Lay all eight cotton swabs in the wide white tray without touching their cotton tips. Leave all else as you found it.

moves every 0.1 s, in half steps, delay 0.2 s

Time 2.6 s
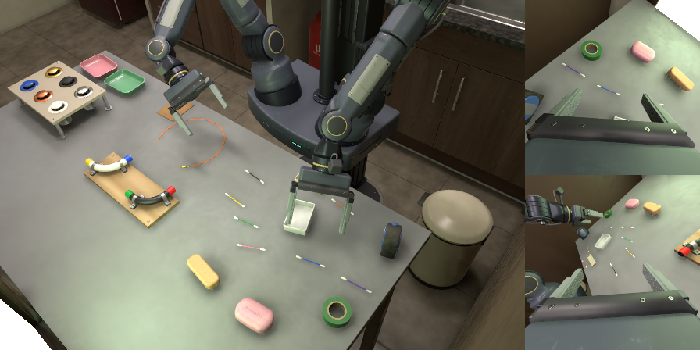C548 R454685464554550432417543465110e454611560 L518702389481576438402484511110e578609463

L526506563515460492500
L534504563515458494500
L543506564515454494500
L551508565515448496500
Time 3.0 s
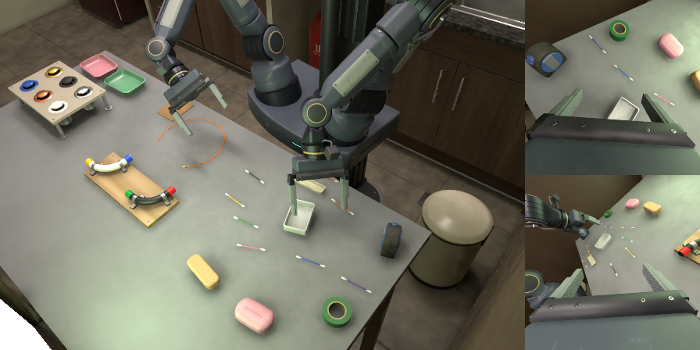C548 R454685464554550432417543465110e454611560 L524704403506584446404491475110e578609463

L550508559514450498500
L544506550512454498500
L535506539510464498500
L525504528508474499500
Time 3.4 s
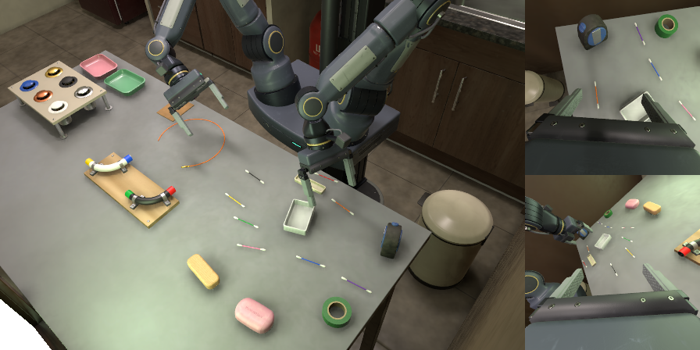C548 R454685464554550432417543465110e454611560 L532705415523588459416496445110e578609464

L517502520506484499500
hold
L503500504500498500500
hold
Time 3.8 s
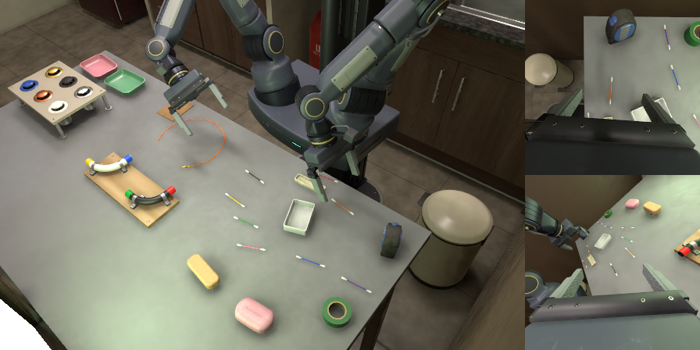C548 R454685464554550432417543465110e454611560 L537706420530590468427500432110e578609465

hold
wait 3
L502496502
hold
hold
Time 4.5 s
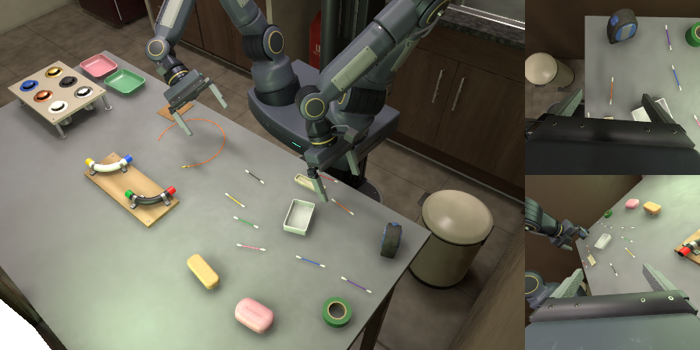C548 R454685464554550432417543465110e454611560 L537706420530590468427500432110e578609465

hold
L504510497500500500460
L509518492500500500460
L511522492500500500460
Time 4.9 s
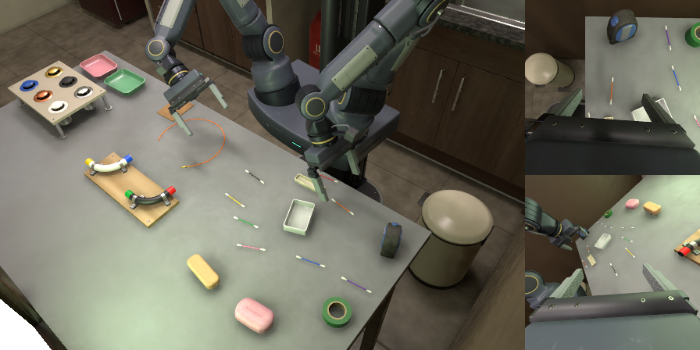C548 R454685464554550432417543465110e454611560 L537706420530590468427500432110e578609465

L509522494500500500460
L507524495500500500460
L507524495500500500460
L507524495500500500460
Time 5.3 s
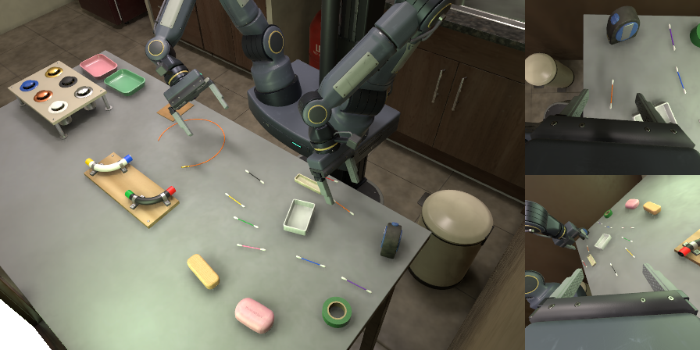C548 R454685464554550432417543465110e454611560 L539710418530590468427500432079e578610462

L506524497500500500466
L504524497
L502524498
L502528500
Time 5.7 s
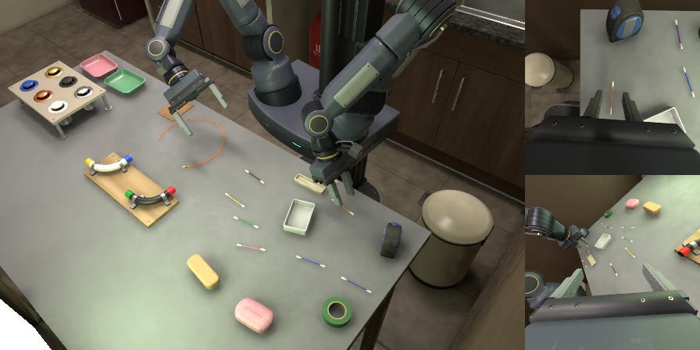C548 R454685464554550432417543465110e454611560 L540717417530590469427501431024e578612454

L504530499
L504522499
L500510502
L500502502
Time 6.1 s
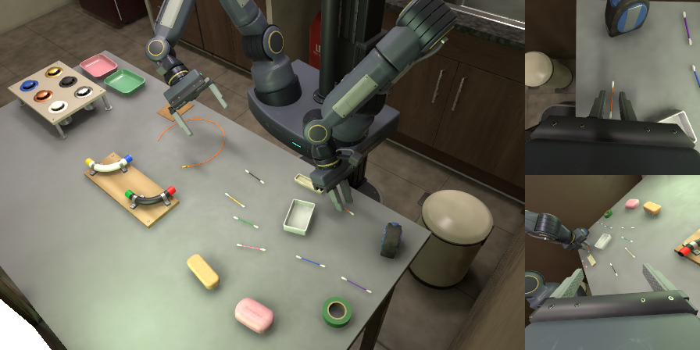C548 R454685464554550432417543465110e454611560 L540722417530590468427501431024e577615449

hold
L502498500500500500476
hold
L500500502
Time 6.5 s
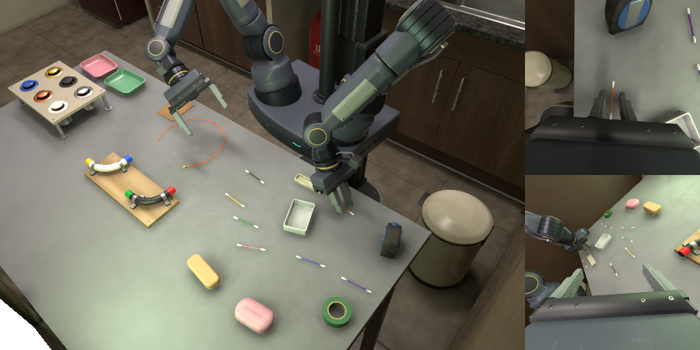C548 R454685464554550432417543465110e454611560 L541724416530590468427501432024e577615448

hold
hold
hold
hold
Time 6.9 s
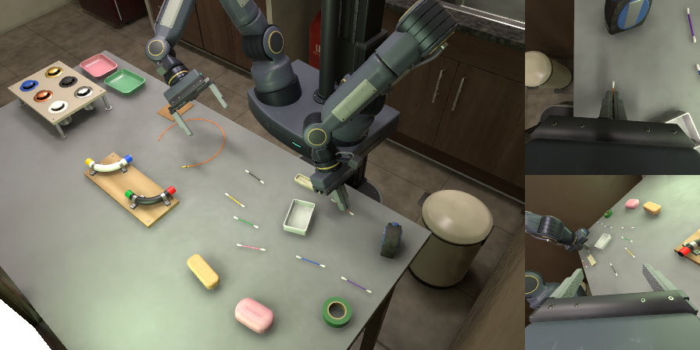C548 R454685464554550432417543465110e454611560 L540724416530590468427501431001e577616447

hold
L500482502500504500500
L500464500500512500500
L498456500498522500500
L494458499498532500500
L485464494500538500500
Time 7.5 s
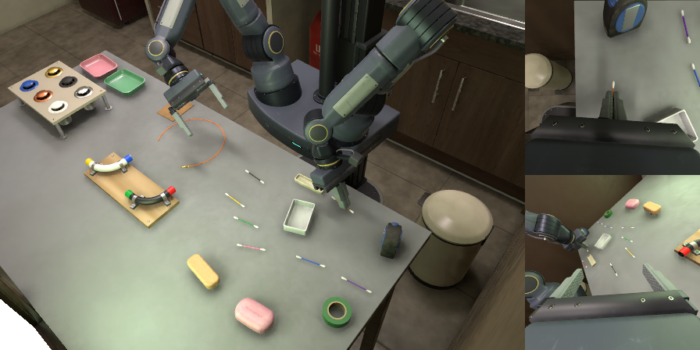C548 R454685464554550432417543465110e454611560 L540719416528590467423500436001e578612456

L474470492500538500500
L466482489500538502500
L460490488500538502500
L459496486500538500500
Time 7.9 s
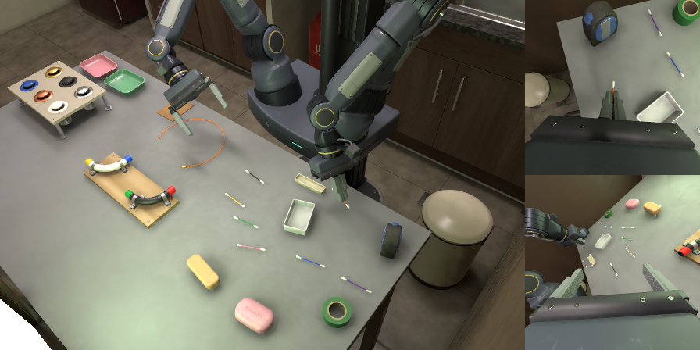C548 R454685464554550432417543465110e454611560 L537713415520590460410500456001e578609465

L458500489500538500500
L458504489500540500500
L458504489500538500500
L458506489500538500500
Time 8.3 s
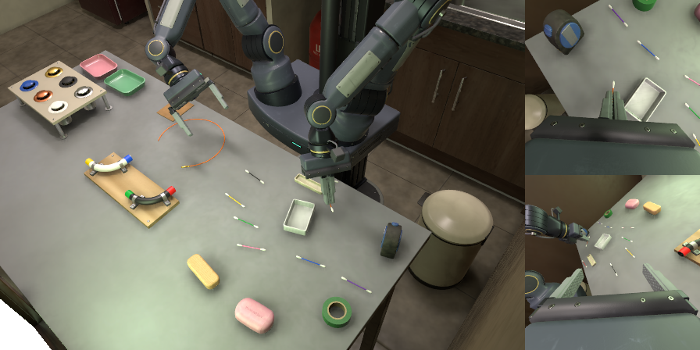C548 R454685464554550432417543465110e454611560 L528712412508590457402500482001e578609464

L458506489500538502500
L460504490500538502500
L462502490498536500500e504512473
L468502493498530500500
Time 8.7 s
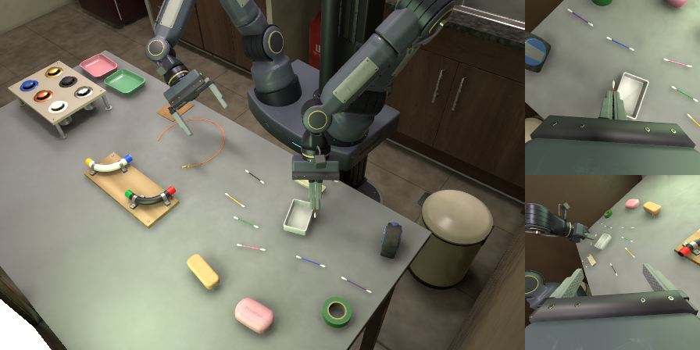C548 R454685464554550432417543465110e454611560 L519713409496590457401500511001e578611458

L477504494500522502500
L488500498500514502500
hold
L500498502
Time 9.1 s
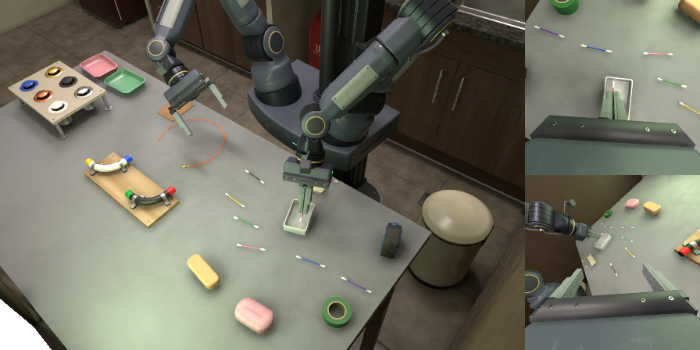C548 R454685464554550432417543465110e454611560 L512714407485590459406500534001e578613453

hold
L500502500
L500514500
L500528502
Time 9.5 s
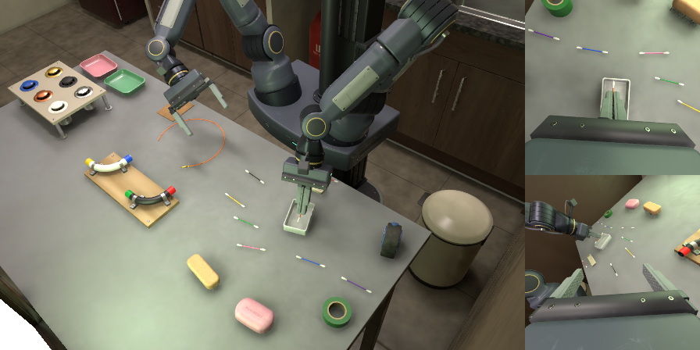C548 R454685464554550432417543465110e454611560 L512714407484590459406500535001e578613453

L500534502
L500530502
L500520502
L502510502500498500511
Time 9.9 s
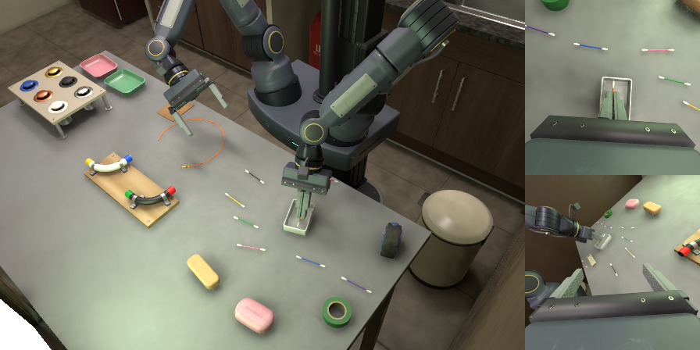C548 R454685464554550432417543465110e454611560 L511720407484590459406500535001e577616446

hold
hold
hold
hold
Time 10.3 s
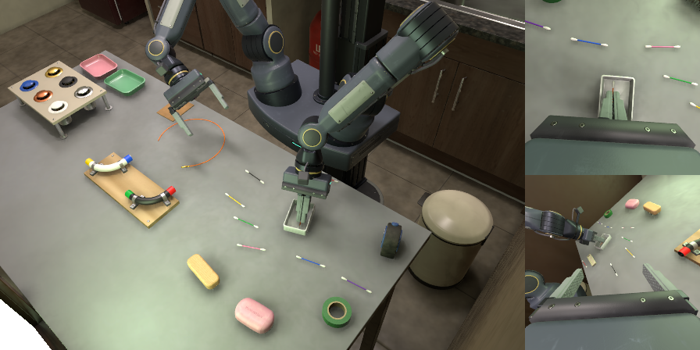C548 R454685464554550432417543465110e454611560 L511722407485590459406500534001e577617445

hold
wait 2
L500480502500496500500
L502464502500488500500
L505456505500478500500
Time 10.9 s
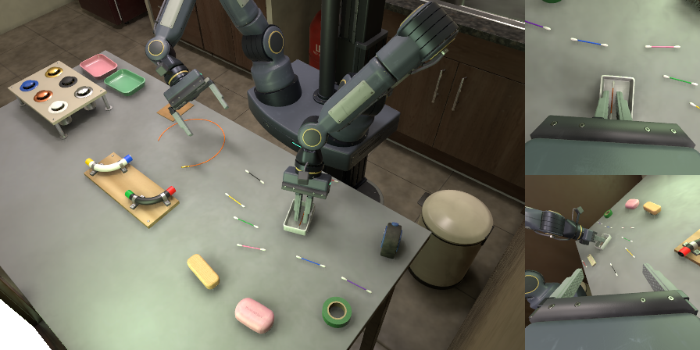C548 R454685464554550432417543465110e454611560 L511721407485590459406500533012e577616446

L508460511500470502512
L511466520500464502500
L517476530500462502500
L522486537500462502500
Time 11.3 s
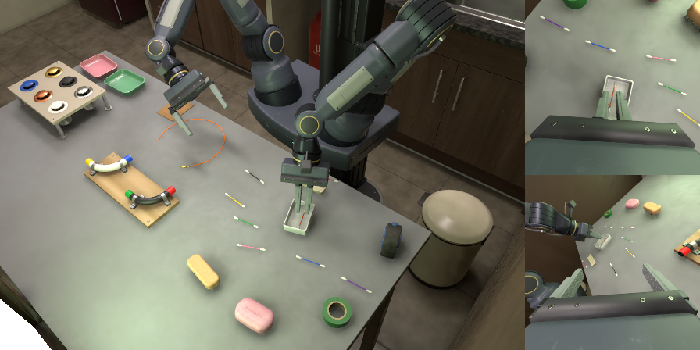C548 R454685464554550432417543465110e454611560 L512713409492590457401499517012e577614451

L522494539500462502500
L523500541500462500500
L523502541500462500500
L523504541500464502500
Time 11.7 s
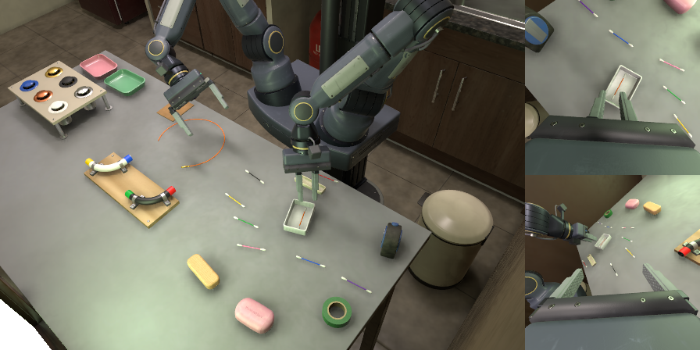C548 R454685464554550432417543465110e454611560 L517711417504590456401497485024e576611456

L523504541498462502500
L523502541498462502500
L523504541500462502500
L523504543500462502500
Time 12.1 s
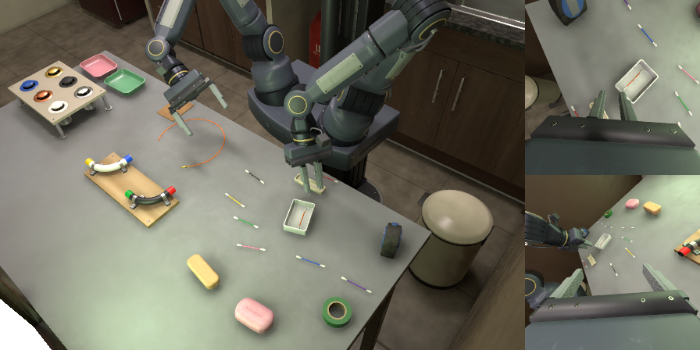C548 R454685464554550432417543465110e454611560 L521712425513590458408496462024e575611455

L521504543500462500500e491506481
L521502543500462500500e491506481
L521504541498464500500e492504485
L521504541498464502500e490504489
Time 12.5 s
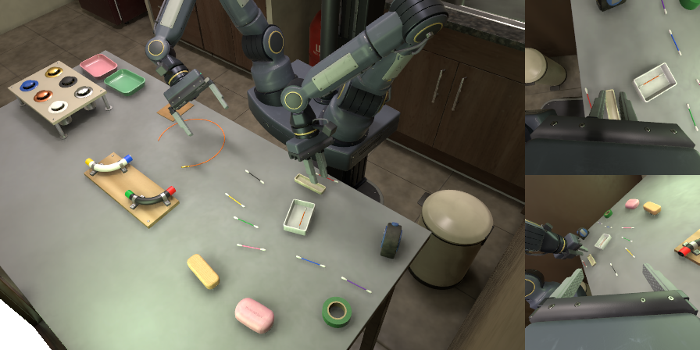C548 R454685464554550432417543465110e454611560 L526713434525590463424495435024e573612453

L520504539500466502500
L518502534500470500500
L514502526500478500500
L506500513500488500500
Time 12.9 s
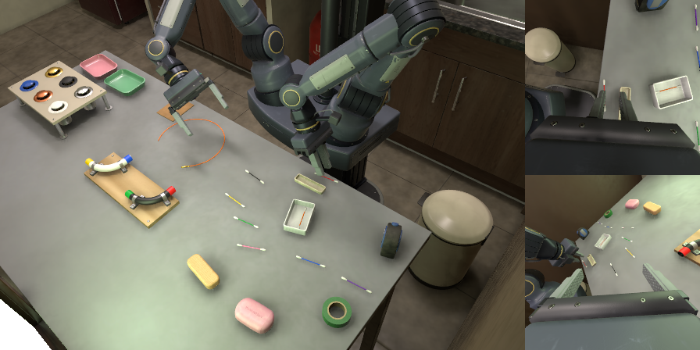C548 R454685464554550432417542465110e454611560 L530714442532590470442493419024e572612451

L503500506
hold
hold
L508516497500500500490
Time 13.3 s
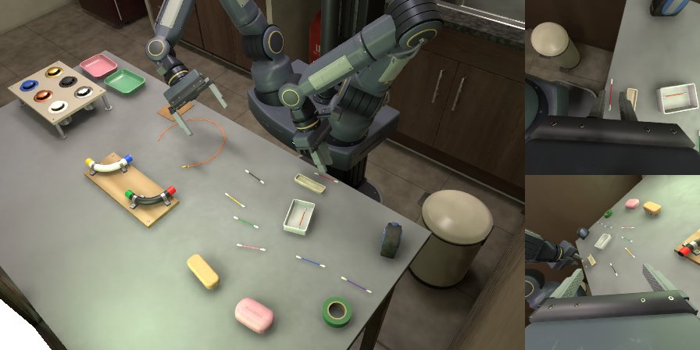C548 R454685464554550432417543465110e454611560 L531714444534590471447493416024e571613451

L513534494
L511542494
L506538497
L504526499
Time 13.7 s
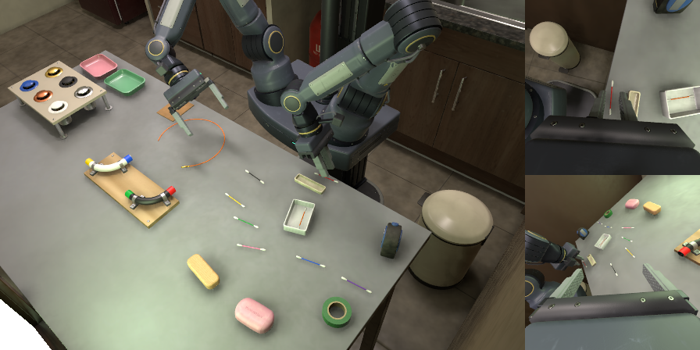C548 R454685464554550432417543465110e454611560 L532719443534590471447493416024e570614448

L502510502
hold
hold
L500500502500500500486
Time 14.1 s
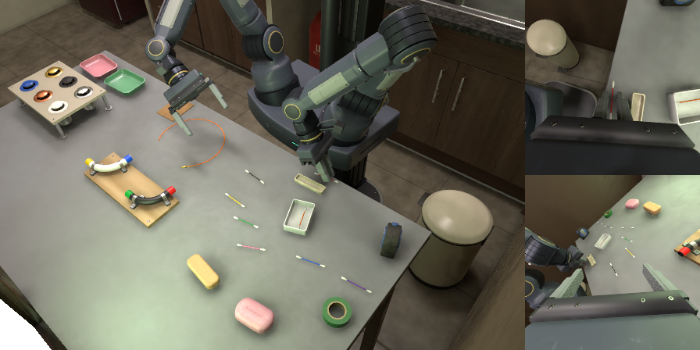C548 R454685464554550432417542465110e454611560 L533723443534590471447493416014e567617442

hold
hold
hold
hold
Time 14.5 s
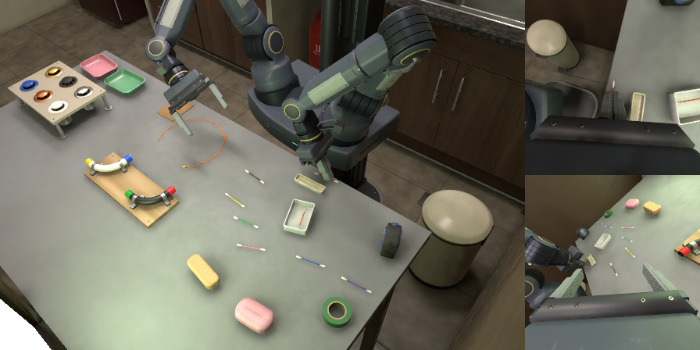C548 R454685464554550432417543465110e454611560 L533723443534590471447493416001e566617442

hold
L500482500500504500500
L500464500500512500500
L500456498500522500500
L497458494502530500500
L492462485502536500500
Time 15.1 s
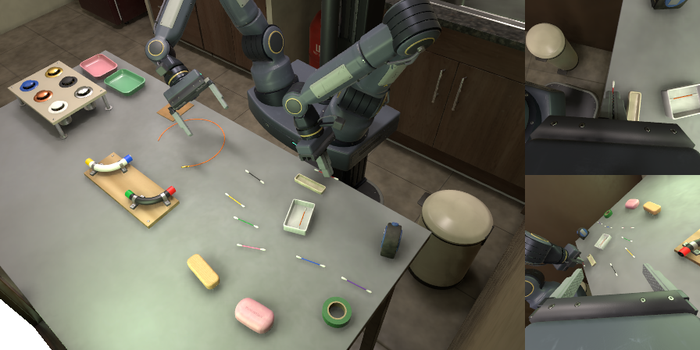C548 R454685464554550432417543465110e454611560 L532718442531590469439493421002e571613451

L482470475500538500500
L479482467500536498500
L476492463502536498500
L474498462502538498500
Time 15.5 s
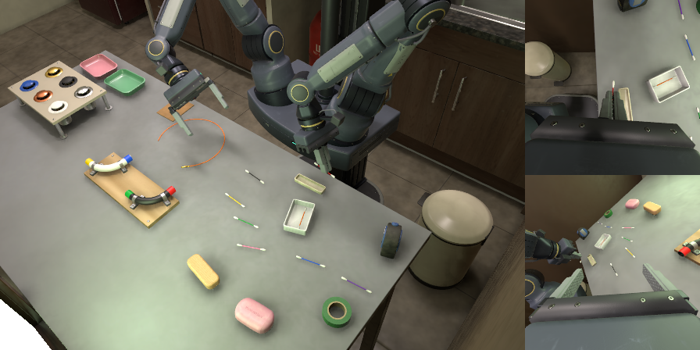C548 R454685464554550432417543465110e454611560 L530712438524590463422494437001e576610461

L474500464500538498500
L474502464500538500500
L474502464500536500500
L472502464500536498500
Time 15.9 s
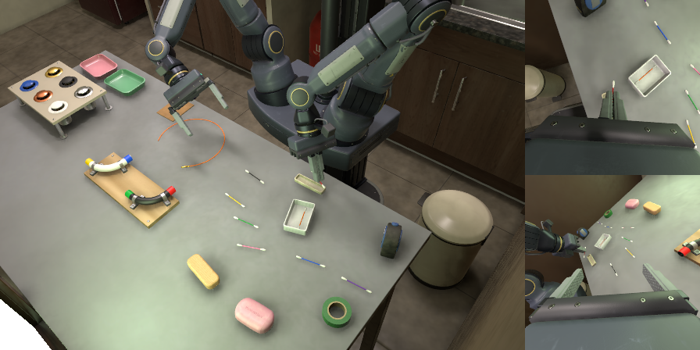C548 R454685464554550432417543465110e454611560 L523712429513590458407497464001e576610460

L472504464500538498500
L474504464500538500500
L474502466498538500500
L472502466498538498500e503510479
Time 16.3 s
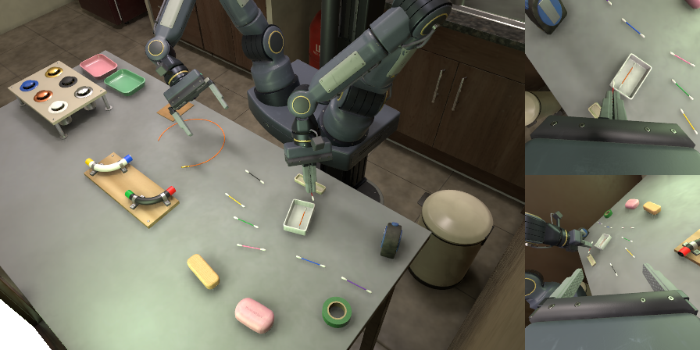C548 R454685464554550432417543465110e454611560 L518713422504590457401498487001e576611458

L472502466500536498500e504512475
L474504464500536498500
L475502468500534500500
L479502473498528500500
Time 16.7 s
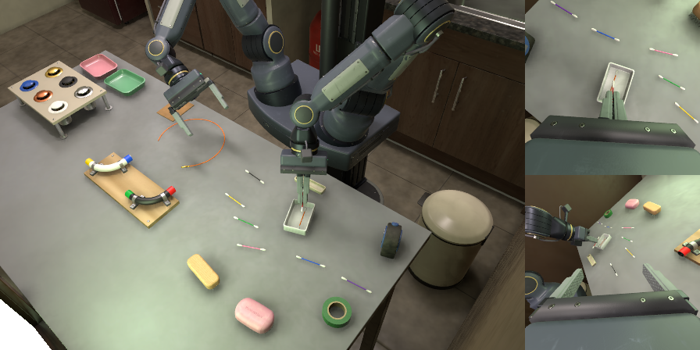C548 R454685464554550432417543465110e454611560 L512713414493590457401499515001e576612454

L485500480498522500500
L492500489500514500500
hold
L500498502
